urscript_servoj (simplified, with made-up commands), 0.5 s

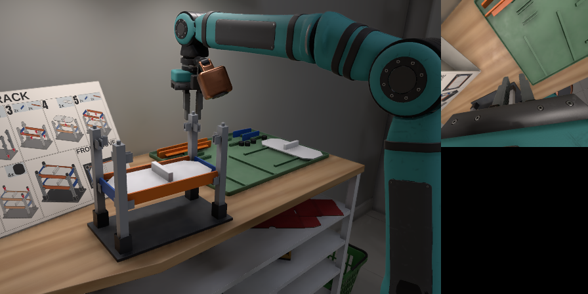R joints 23 5 85 1 90 -157, 660 -257 186, 0 1 -100, -72 -69 -1, 21. Camera 220 653 446, 34 -88 -33, -93 -38 4
servoj([0.4080, 0.0930, 1.4777, 0.0088, 1.5694, -2.7431])
rq_move(207)

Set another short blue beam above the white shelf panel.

servoj([0.6325, 0.2278, 1.3687, -0.0003, 1.5443, -2.3959])
